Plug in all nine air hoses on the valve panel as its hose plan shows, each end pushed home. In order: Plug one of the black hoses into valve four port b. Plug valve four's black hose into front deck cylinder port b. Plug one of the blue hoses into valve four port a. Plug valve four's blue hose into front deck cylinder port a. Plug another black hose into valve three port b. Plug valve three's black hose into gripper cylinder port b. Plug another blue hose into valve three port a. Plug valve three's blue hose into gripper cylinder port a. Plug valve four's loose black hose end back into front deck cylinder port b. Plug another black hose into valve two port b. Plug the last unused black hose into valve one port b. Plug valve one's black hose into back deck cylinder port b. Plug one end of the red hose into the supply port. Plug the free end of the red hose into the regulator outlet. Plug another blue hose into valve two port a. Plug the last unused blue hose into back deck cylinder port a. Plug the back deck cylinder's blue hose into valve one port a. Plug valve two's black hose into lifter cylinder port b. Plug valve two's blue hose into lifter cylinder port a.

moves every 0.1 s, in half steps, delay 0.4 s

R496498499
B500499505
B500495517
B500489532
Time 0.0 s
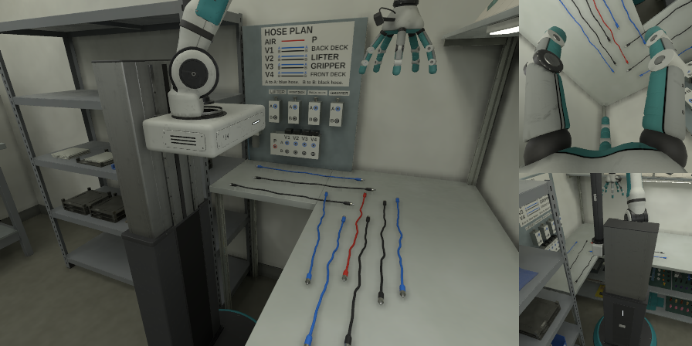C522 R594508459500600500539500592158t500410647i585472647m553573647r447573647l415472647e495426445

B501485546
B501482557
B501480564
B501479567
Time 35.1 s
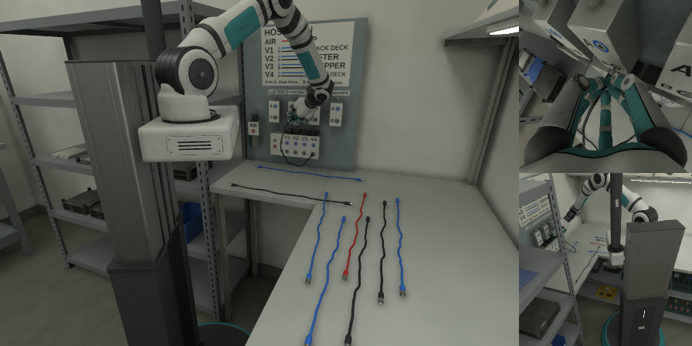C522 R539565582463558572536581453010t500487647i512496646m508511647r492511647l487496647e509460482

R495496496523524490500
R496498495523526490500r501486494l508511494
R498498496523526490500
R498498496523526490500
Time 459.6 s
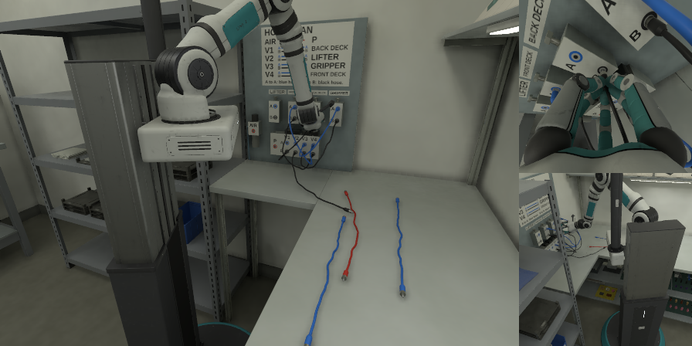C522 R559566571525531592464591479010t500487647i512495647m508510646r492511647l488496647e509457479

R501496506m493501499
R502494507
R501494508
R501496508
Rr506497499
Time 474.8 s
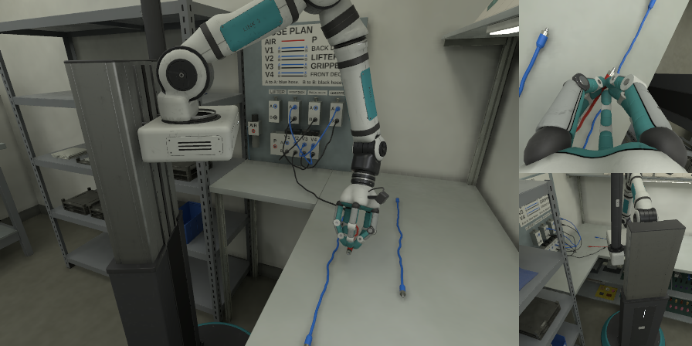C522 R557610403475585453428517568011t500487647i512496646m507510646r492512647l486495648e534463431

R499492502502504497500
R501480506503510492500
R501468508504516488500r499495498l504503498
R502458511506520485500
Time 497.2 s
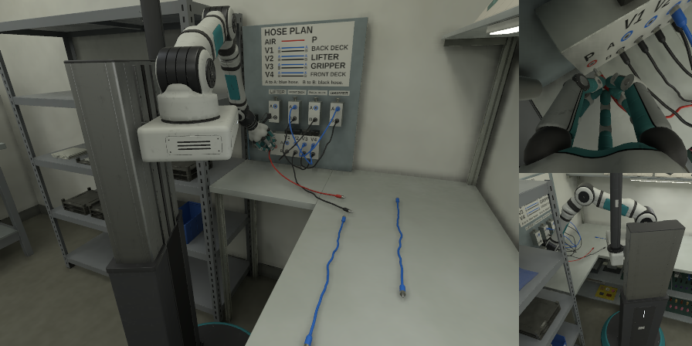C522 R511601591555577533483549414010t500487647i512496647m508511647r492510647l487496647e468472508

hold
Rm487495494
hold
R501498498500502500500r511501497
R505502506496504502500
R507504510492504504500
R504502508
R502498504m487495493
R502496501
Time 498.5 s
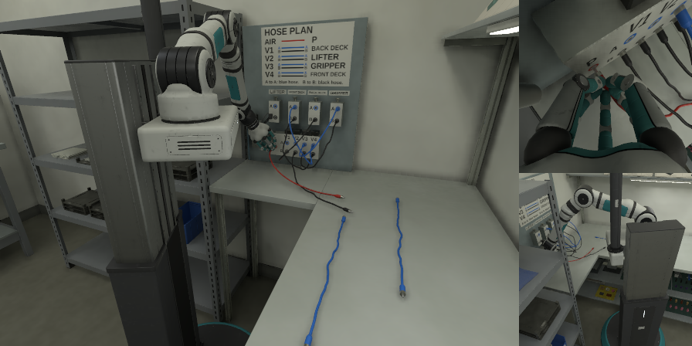C522 R512602593554579529480545413010t500487647i512496647m508511647r492510647l487496647e469475509

R499498494520488490500m487494492
R499498494523488490500
R498500496524488491500m487493492
R499500494526486489500r511499496
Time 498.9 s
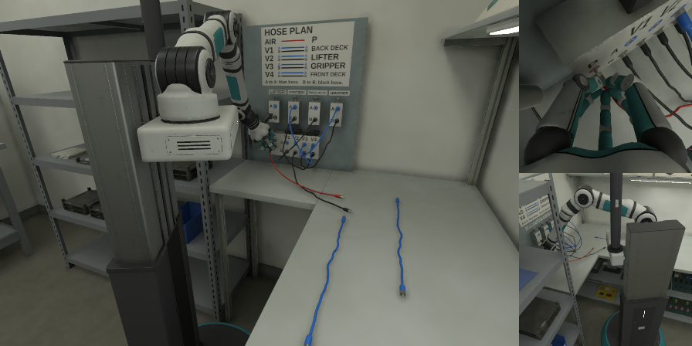C522 R512602594554578532482548414011t500487647i512496647m508511647r492511647l487496647e469474509

R499500494527484487500
R501500496528482486500
R500500497531482485500m487492492r512498495
R501500498534482485500
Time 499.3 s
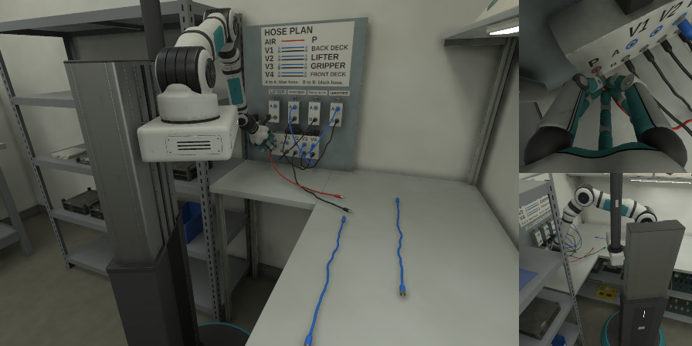C522 R512602593556567549494562422011t500487647i512496647m508512647r492512647l487496647e469474508

R502500501534482485500
R502500501531484485500r512497495
R503498502520490490500
Rm488492492
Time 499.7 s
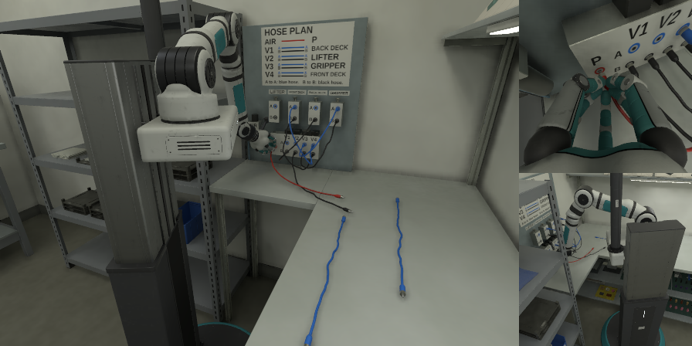C522 R512602593554548569510577438011t500487647i512496647m507511647r492512647l487496647e472479510

Rr512496494
Rr513496494
hold
Rm488493493
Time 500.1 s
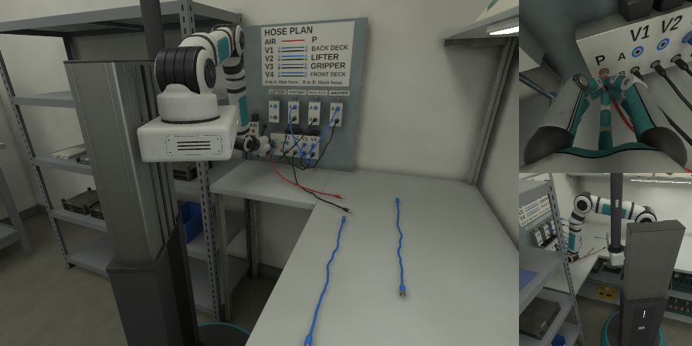C522 R511602592550533580521585452011t500487647i512496647m507511646r492512647l487496647e474485511

R506492509m489493493r513496494
R508490513m489493494
R511490516
R511490518
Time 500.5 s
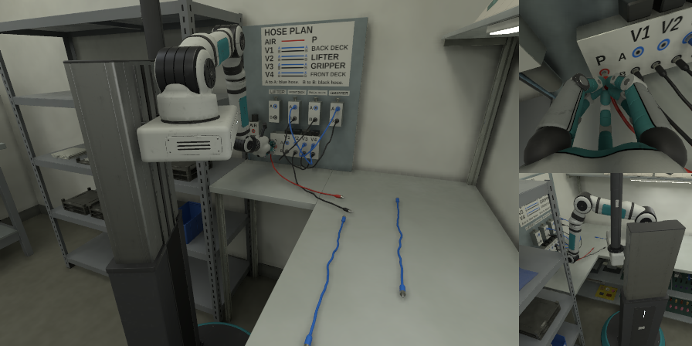C522 R511602592550532581521586453010t500487647i512496647m507510646r492511647l487496647e474485511

R512490521r513495494
R512488524
R513488522
R510490520m489493494
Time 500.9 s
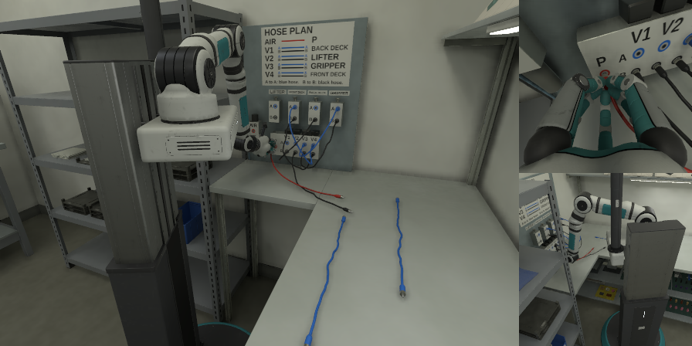C522 R512602593550532580521585452010t500487647i512496647m507510646r492511647l487496647e474485511

R508490519504498498500r514496494
hold
Rr514495494
hold
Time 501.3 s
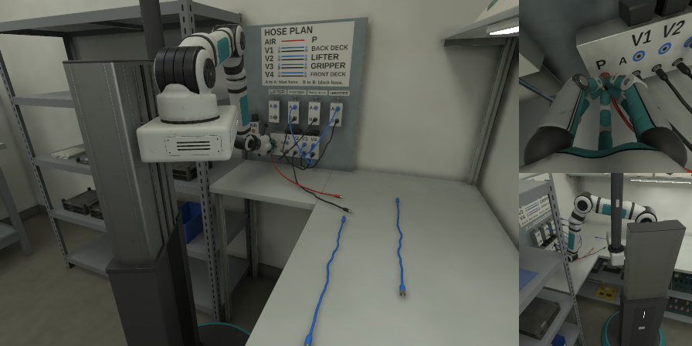C522 R512602594550533580521585452010t500487647i512496647m507510646r492511647l487496647e474485511

Rm489494494
hold
hold
R506492515m489494495
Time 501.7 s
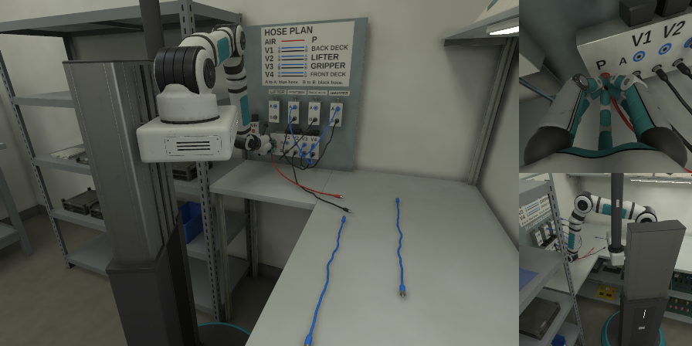C522 R512602594550533580521585452010t500487647i512496647m507510646r492511647l487496647e474485511

R502494507
R500498500
R499500494
R499498494
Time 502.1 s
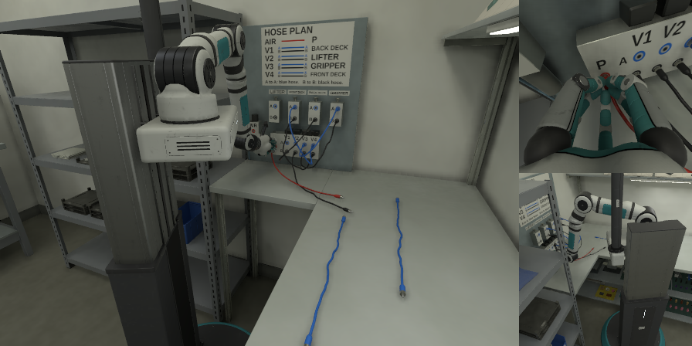C522 R512602594550533580521585452010t500487647i512496647m508510646r493511647l487496647e474485511

R499498494
Rm490496495r513496493
Rm490497495
hold
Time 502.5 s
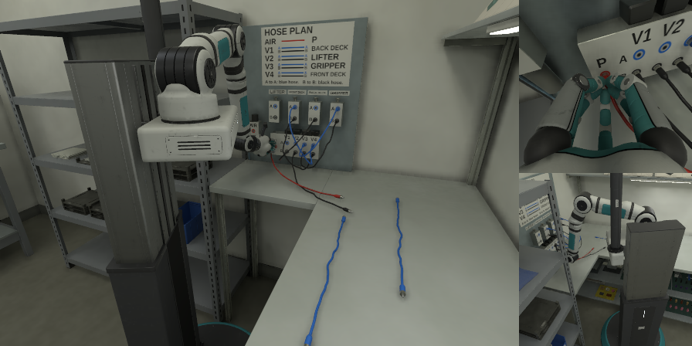C522 R512602593549532581522586453008t500487647i512496647m507509646r493510647l487496647e474485511

Rm490498495r513497493
hold
hold
R500496497t500497500i503500500m492501496r511500493l497499500
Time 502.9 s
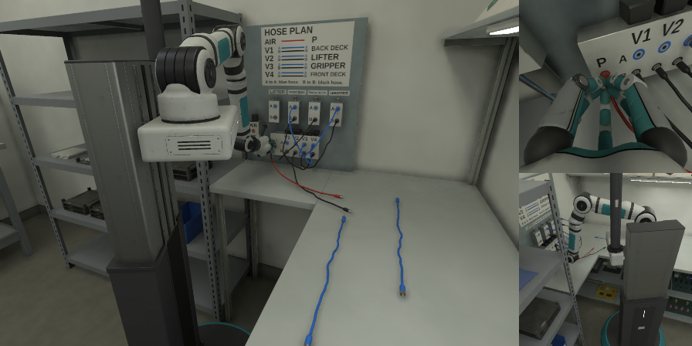C522 R512602593549531581522586454008t500487647i512495647m507508646r492510647l487496647e474485511

R500494500t500494500i506498500m495505496r508504493l494498500
R499492502t500491500i509497500m498510497r506508494l491497500
R497492500t500489500i511497500m502513498r503511495l489497500
R497492498t500489500i512496500m505516499r500513496l489497500
R497494498t500491500m506515500r497511497l491497500
R497494498t500495500m507513501r495509499
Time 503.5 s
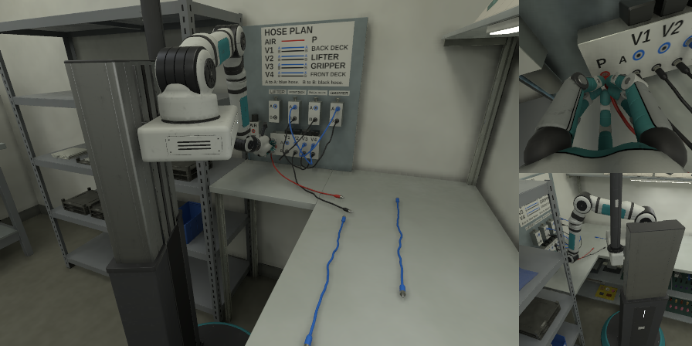C522 R512601594549531581522586454014t500483647i516495646m507511644r491513645l484495647e474485511

R497494498m506509502r494507502
R497492500m504499503r494500505
R497492500m502495503r495497505
Rm501493502r497495504
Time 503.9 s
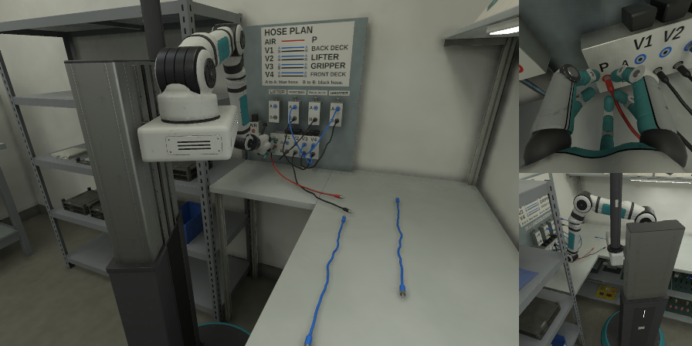C522 R511600594549531581522586454041t500470647i527491646m513526643r490525641l473491646e474484511

R500496497
hold
Rr500499500
R498496496
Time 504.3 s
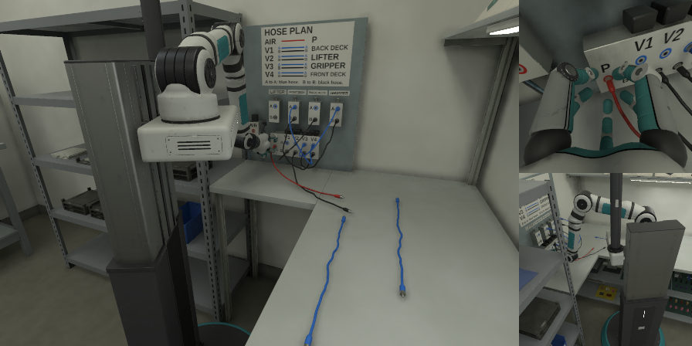C522 R511599594550531581522586454048t500469647i529490646m518528646r483527646l471490647e473483511

R488484486497498500500
R475470477494496501500
R461456471492492497500
R454448471489486492500
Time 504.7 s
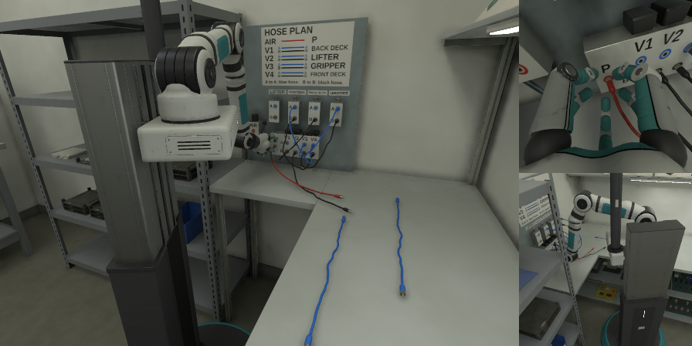C522 R511599594550531581522586454045t500469647i529490646m518525647r482525647l471490647e473482511

R454452481482482487500
R456458492480478483500
R461464499481476478500
R466470499481476478500
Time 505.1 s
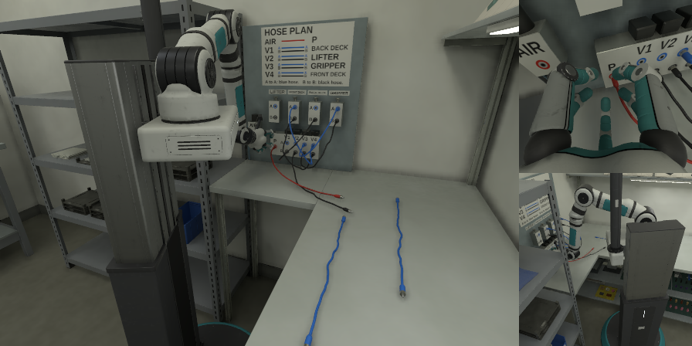C522 R503590589545535582528582450045t500469647i529490646m518525647r482525647l471490647e470471507

R474472495483476480500
R483474490484478478500
R492478484482478477500
R498480479480478477500
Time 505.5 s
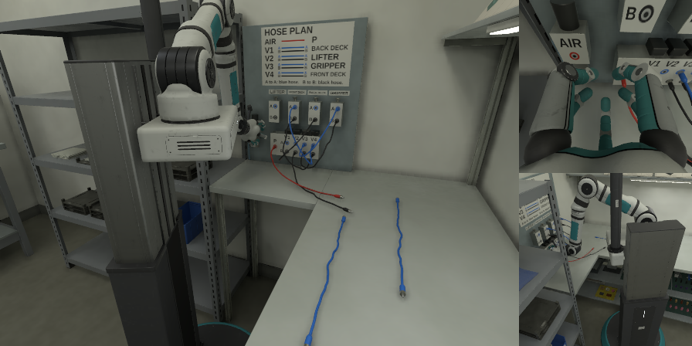C522 R494583588536541584549568445045t500469647i529490646m518525647r482525647l471490647e467460502

R505482474480480477500
R509482472481480476500
R511484468481480476500
R513486465480482477500
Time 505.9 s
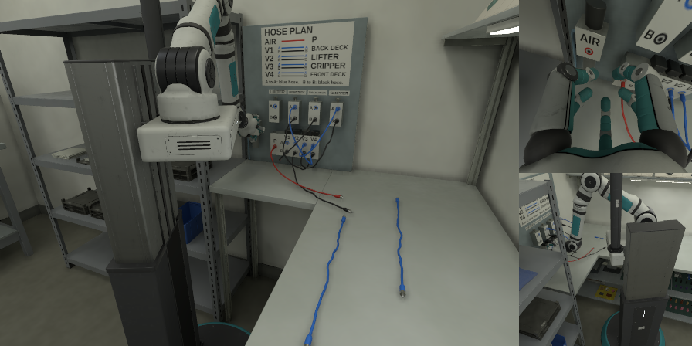C522 R491578585530547583569550447045t500469647i529490646m518525647r482525647l471490647e467453497

R517486463480482477500
R519486462480480477500
R521488461481480478500
R523488460481480478500
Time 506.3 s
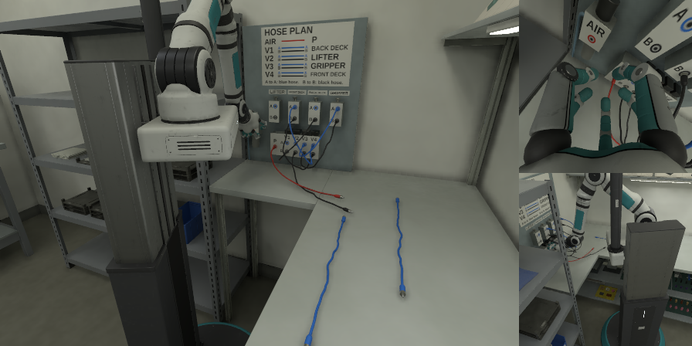C522 R493575579527553580582531452045t500469647i529490646m518525647r482525647l471490647e469448492

R524488458480480477500
R525488456480480477500
R526490455480480477500
R528490456480480477500
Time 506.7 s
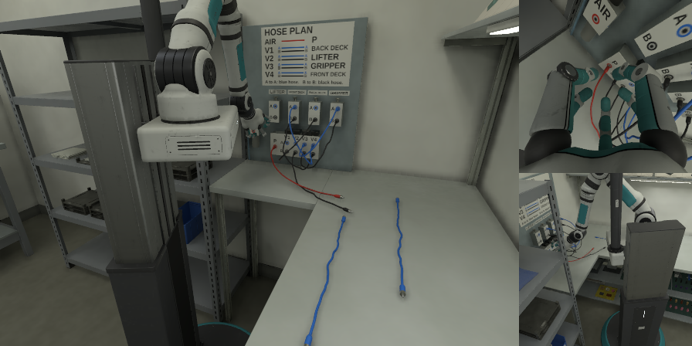C522 R498573570525561575593506464045t500469647i529490646m518525647r482525647l471490647e472440484

R529490454481480478500
R527488453481478478500
R526490455480478477500
R526490455481478478500
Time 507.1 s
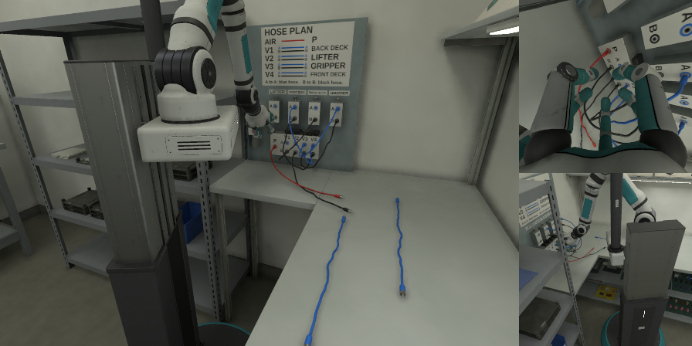C522 R504571561525567570597486478045t500469647i529490646m518525647r482525647l471490647e474437479

R526490455480478480500
R526488455480478480500
R526488455480478480500
R527490453480478480500
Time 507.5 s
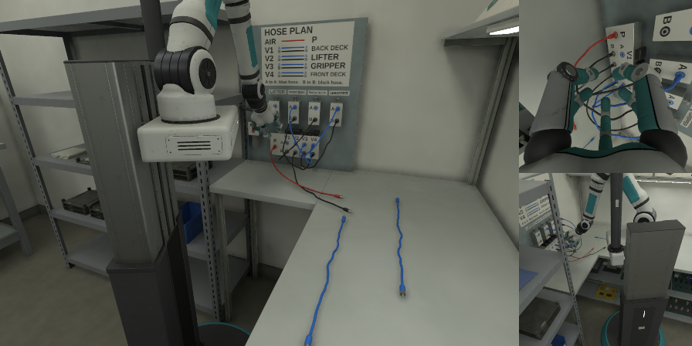C522 R511569550526573564594466501045t500469647i529490646m518525647r482525647l471490647e476431470

R528490456479476482500
R528490456479476482500
R527490453479478482500
R527488453479476482500
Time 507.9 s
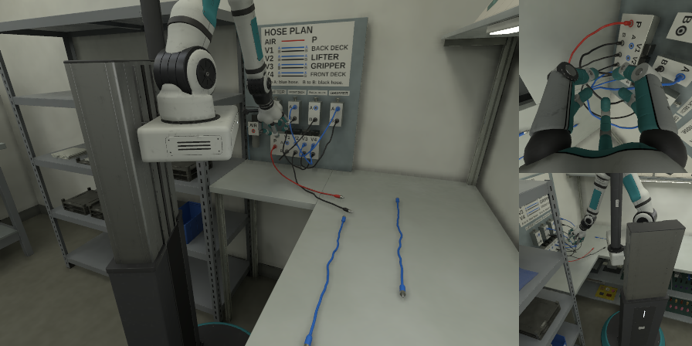C522 R516567541527577558587455520045t500469647i529490646m518525647r482525647l471490647e477429465

R526490455480476483500
R528490456480476483500
R528492459478476483500
R527494460478476486500
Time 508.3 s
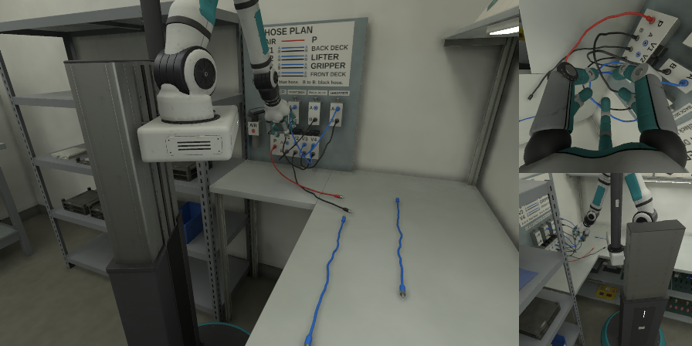C522 R524565530528582549572448546045t500469647i529490646m518525647r482525647l471490647e477426457

R527494463478474486500
R529496464478474486500
R528498466478474489500
R527500467478474489500
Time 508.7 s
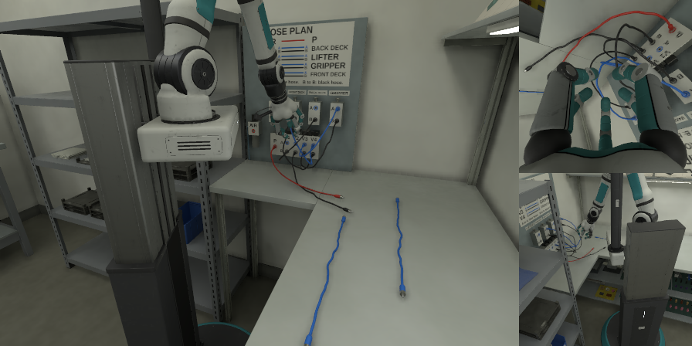C522 R530564521530586541554449567045t500469647i529490646m518525647r482525647l471490647e477424453

R526502472477474490500
R526504475477474490500
R526506479477472490500
R524508481478472493500
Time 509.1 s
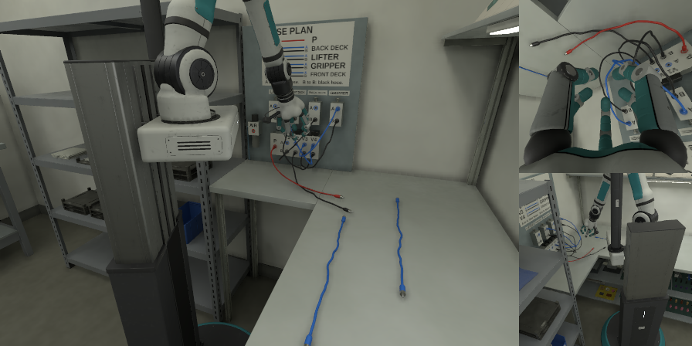C522 R536565514531589533533457584045t500469647i529490646m518525647r482525647l471490647e478424451

R525510483478474493500
R522512487478472493500
R523514492478472496500
R523518492478472496500
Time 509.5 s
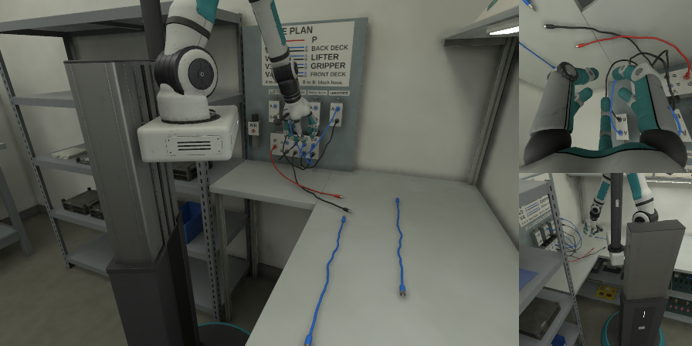C522 R541567510531592525514470594045t500469647i529490646m518525647r482525647l471490647e481425452

R522520494478472496500
R520520497480470497500
R520522500480470497500
R520524503480472497500
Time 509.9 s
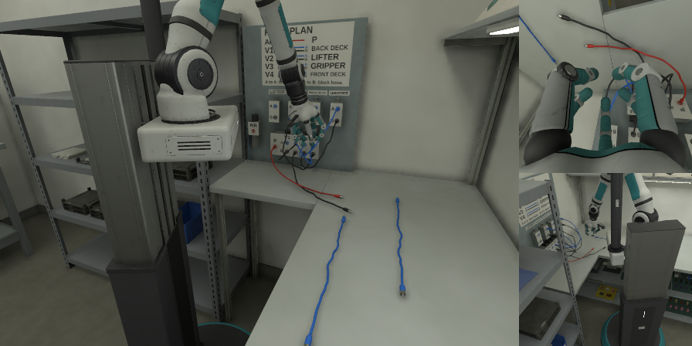C522 R546570508530594516492486599045t500469647i529490646m518525647r482525647l471490647e485428456

R518524506481474498500
R514522505483476500500
R510518503487480500500
R508512503491486498500
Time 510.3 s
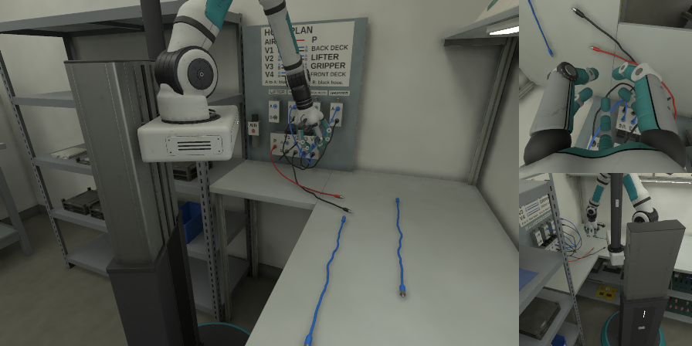C522 R552577508530595506467505594045t500469647i529490646m518525647r482525647l471490647e492433462

hold
R498498499
R497498498500500500500
hold
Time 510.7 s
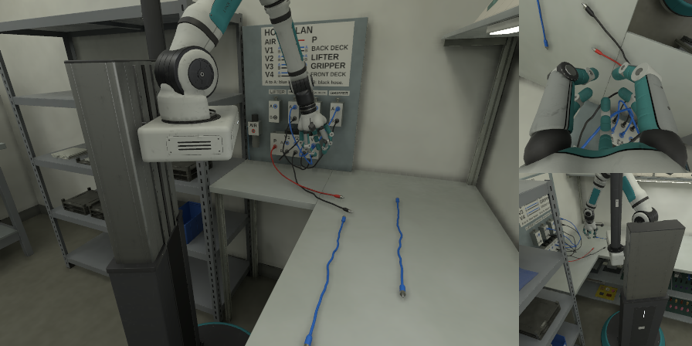C522 R555581509529596500453514587045t500469647i529490646m518525647r482525647l471490647e496437467

R498498499
R500498497
R503504500496494499500
R508512503490486500500
R512522507486478499500
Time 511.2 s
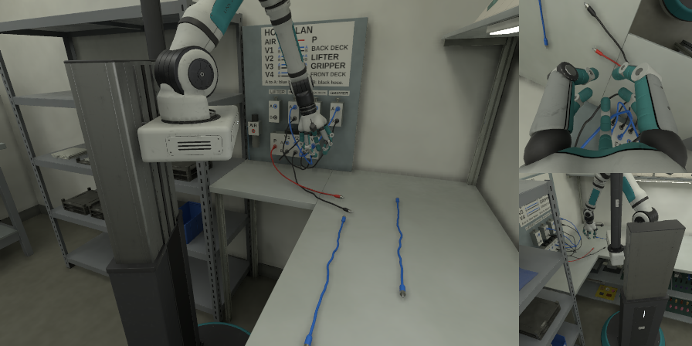C522 R555581509530595500452515587045t500469647i529490646m518525647r482525647l471490647e496438467

R518528509483472500500t500502500i499501500m499499500r501498500l501501500
R518532509480470500500t500502499m499498499r501498499l502501499
R518532509480470500500t500505498i494502498m496494498r504494497l507502498
R518532509480470500500t500502500i498501500m498498500r501498500l502501500
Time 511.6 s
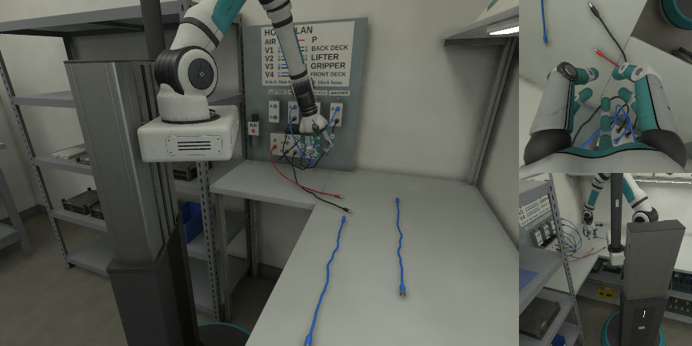C522 R557584510530595496444521580045t500469647i529490646m518525647r482525647l471490647e498441470

R518530509480470500500t500502499i497501499m498498499r501498499l502500499
R515524506484476501500t500504499i494502498m497496498r503495498l505502498
R511518506487482500500t500499500i500499500m500500501r500501500l499500500
R506512502490486500500t500502500i497501499m498497499r502498499l503501499
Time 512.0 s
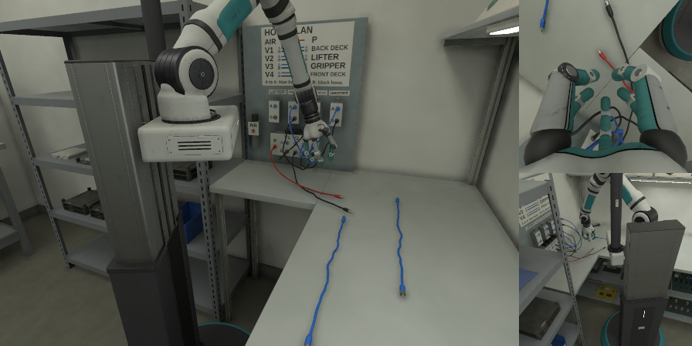C522 R562592513531594489427532560036t500473646i525492646m516521646r485521645l475492645e503449477

R504508501494490501500t500498502i503499502m502503502r498503502l497499502
hold
R500500500498498499500t500498501
hold
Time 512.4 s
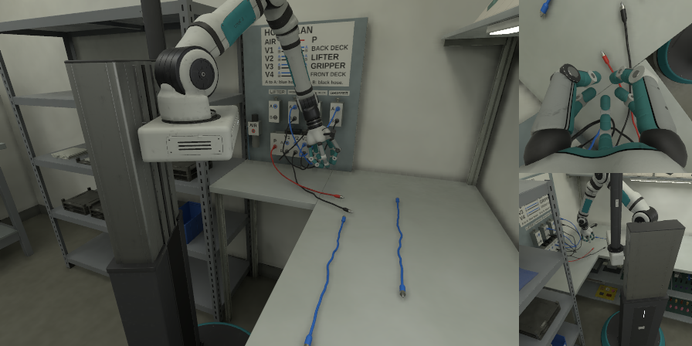C522 R565597514533593483418537545033t500474645i523492645m514520646r486520645l476492645e505455481

hold
hold
R502512494500500497500t500501500i499500500m500499500
R509530492496500495500t500504498i495502498m497496498r503496498l505501498
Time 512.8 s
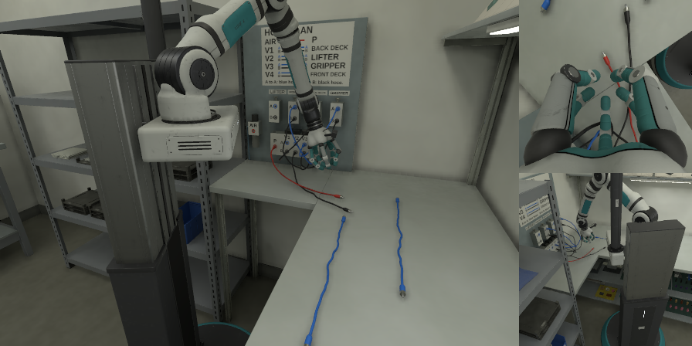C522 R566598514533593483417538542037t500473647i525492647m516522647r485521646l474492646e505456481

R516548489493498490500t500502500i499501500m499499500r500499500l501500500
R521560488492498487500t500501499i498501499m499499499r501499499l501500499
R522570487494498485500t500503499i495501498m497496498r503496498l504502498
R524572485494498485500t500499501i501499501m501501501r499501501l499500501
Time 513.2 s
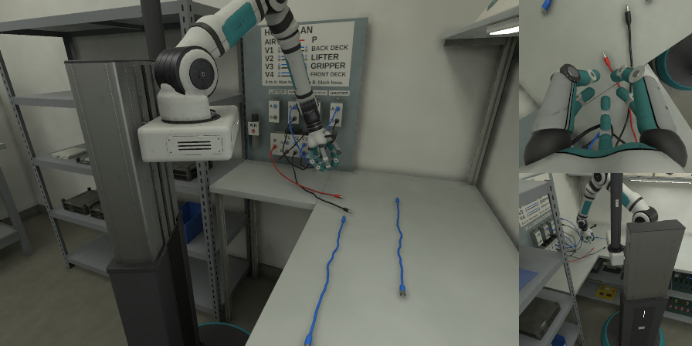C522 R567601514535592481418540541036t500474646i524492646m515521646r485521646l475492646e507459483

R518560486497498488500t500502499i497501499m498498499r501498499l503501499
R513546490499498492500t500505498i494502497m496495497r503495498l506502498
R508532493t500500501i501500501m501501501r499501501l499499501
R504522495i504499502l497499502
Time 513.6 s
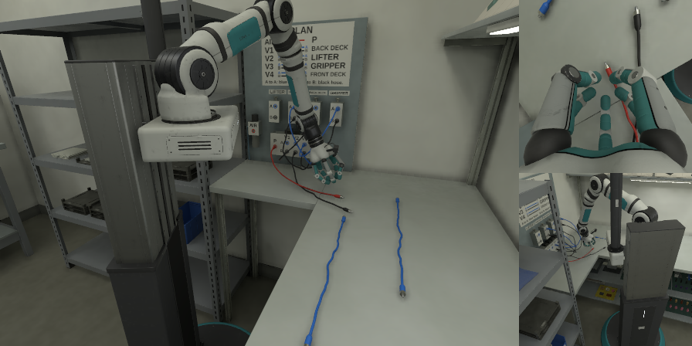C522 R573616511544587477422550538029t500477646i521493645m513518645r487518645l478493645e511473488

R500514497t500496502
R500508497t500501500i501500501m500501501r500501501l499500501
R497506498i498501499m499499499r501499499l502501499
R496504499t500506497i493502497m496494497r504495497l507502497
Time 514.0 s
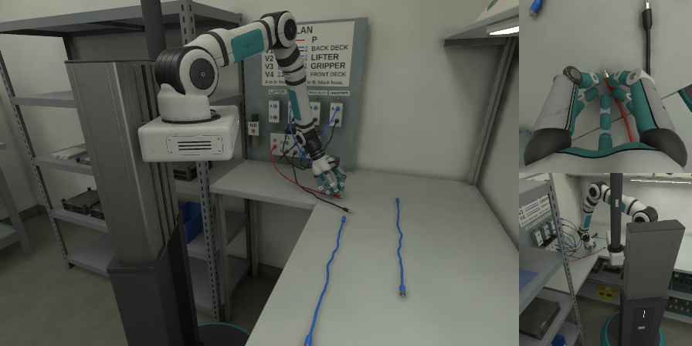C522 R575625510547585476423553537029t500477646i520493646m513518646r486518645l478493646e514481490

R494504501t500502500i498501500m499498500r501499500l502501500
R493502500t500504500i497501501m498497501r502497501l504501501
R493502500t500502502r503496503l501500502
Rt500503501i497501501m498499502r501500502l503501501
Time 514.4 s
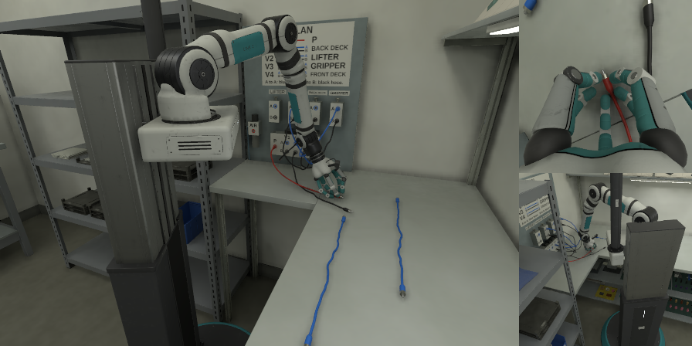C522 R575627510548585477423553537027t500478646i520494646m513517645r487518645l479493645e514482490

Rt500504500i495501500m497499501r503499501l505502500
Rt500505500i495501500m497498501r503499501l505502500
Rt500501499i498500499m499501500r502501500l502501499
Rt500504498i494502497m496496498r505496498l506502497
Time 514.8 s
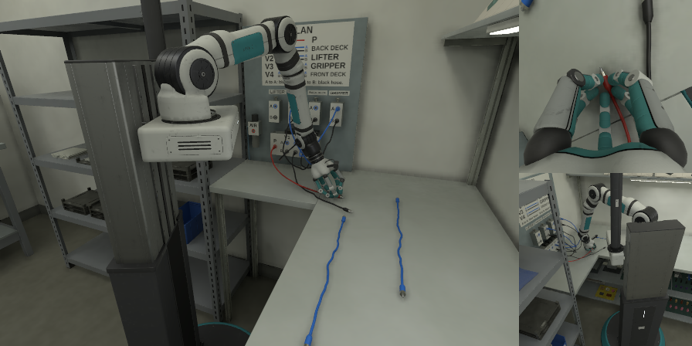C522 R574627510548585477423553536018t500482647i518494647m511513645r489512646l481494647e514483491

Rt500507497i491503495m493493495r507493495l509503495
hold
R497498498t500504498i494502497m494495496r506495496l506502497
Rt500503498i495502498m495496497r505496497l504502498
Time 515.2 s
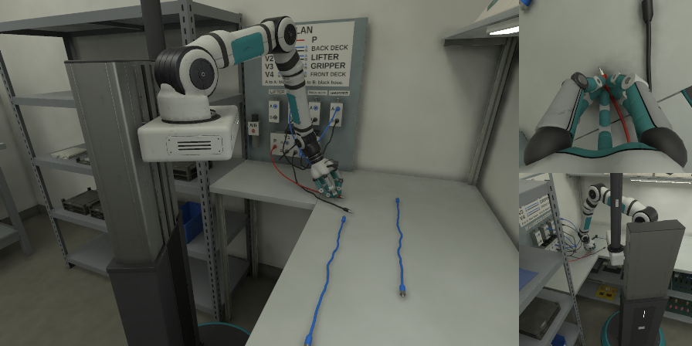C522 R574628510548585477423553536012t500486646i513495646m510511646r490510646l486496646e514483491

R498496499t500498501i503499502m499502501r501502501l497499502
R498494499t500501499i498501499m496498498r504498498l502501499
R497490500t500504498i495502497m495496496r505495496l505502497
R494484501i493502496m493494495r507494495l507502496
